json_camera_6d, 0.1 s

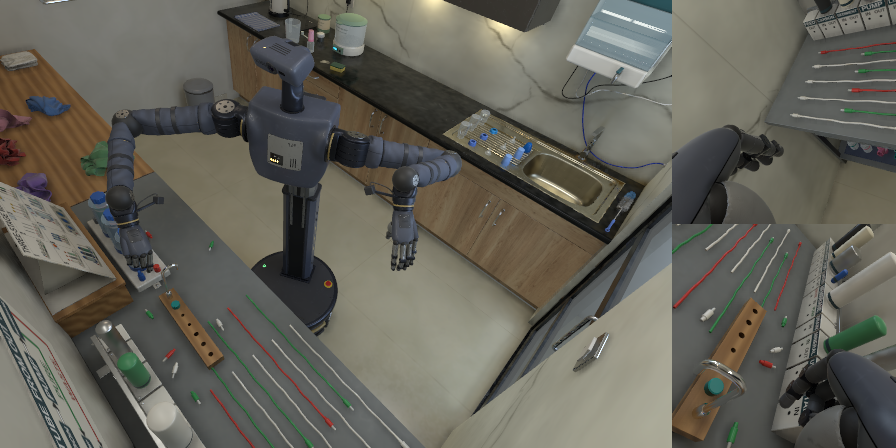R -606 125 1186, -23 72 66, 61 63 -48, 26, tips 15 18 124, 15 75 125, 7 44 74, -10 40 66, -21 39 60. L 168 82 1126, -11 67 74, -9 -75 66, 96, tips 15 12 123, 21 -106 124, 4 -106 125, -13 -107 122, -28 -104 102. Base. Camera 2079, 11 -67 -74
{"right": {"position": [-0.606, 0.125, 1.186], "rotation": [0.762, -0.287, 0.580, 0.606, 0.633, -0.483], "gripper": 0.026, "thumb": [0.015, 0.018, 0.124], "index": [0.015, 0.075, 0.125], "middle": [0.007, 0.044, 0.074], "ring": [-0.010, 0.040, 0.066], "little": [-0.021, 0.039, 0.060]}, "left": {"position": [0.168, 0.082, 1.126], "rotation": [-0.990, -0.007, -0.138, -0.087, -0.746, 0.660], "gripper": 0.096, "thumb": [0.015, 0.012, 0.123], "index": [0.021, -0.106, 0.124], "middle": [0.004, -0.106, 0.125], "ring": [-0.013, -0.107, 0.122], "little": [-0.028, -0.104, 0.102]}, "base": [0.000, 0.000, 0.000]}

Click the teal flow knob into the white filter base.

{"right": {"position": [-0.595, 0.129, 1.179], "rotation": [0.664, -0.398, 0.633, 0.721, 0.564, -0.402], "gripper": 0.026, "thumb": [0.015, 0.018, 0.124], "index": [0.015, 0.075, 0.125], "middle": [0.007, 0.044, 0.073], "ring": [-0.010, 0.041, 0.065], "little": [-0.021, 0.039, 0.060]}, "left": {"position": [0.169, 0.082, 1.127], "rotation": [-0.990, -0.007, -0.138, -0.087, -0.746, 0.660], "gripper": 0.096, "thumb": [0.015, 0.012, 0.123], "index": [0.021, -0.106, 0.124], "middle": [0.004, -0.106, 0.125], "ring": [-0.013, -0.107, 0.122], "little": [-0.028, -0.104, 0.102]}, "base": [0.000, 0.000, 0.000]}
